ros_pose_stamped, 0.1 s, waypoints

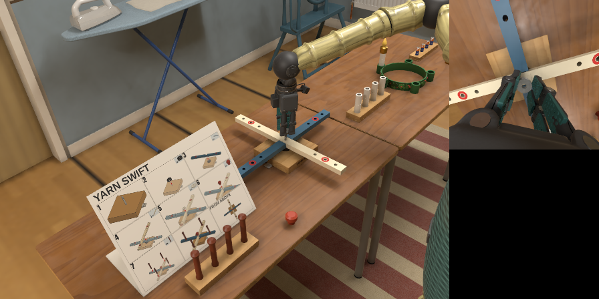R 688 -357 114, 1 0 -100, -63 78 0, 25. Base. Camera 238 751 959, 42 -67 -61, -88 -48 -9
pose: {position: {x: 0.6884, y: -0.3567, z: 0.1137}, orientation: {x: -0.332, y: 0.943, z: 0.000, w: 0.007}}
gripper: {position: 0.0246}
base: {forward: 0.0000, left: 0.0000, turn_left: 0.000}

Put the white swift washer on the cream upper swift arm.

pose: {position: {x: 0.6881, y: -0.3564, z: 0.1102}, orientation: {x: -0.331, y: 0.944, z: 0.000, w: 0.008}}
gripper: {position: 0.0003}
base: {forward: -0.0003, left: 0.0000, turn_left: 0.000}
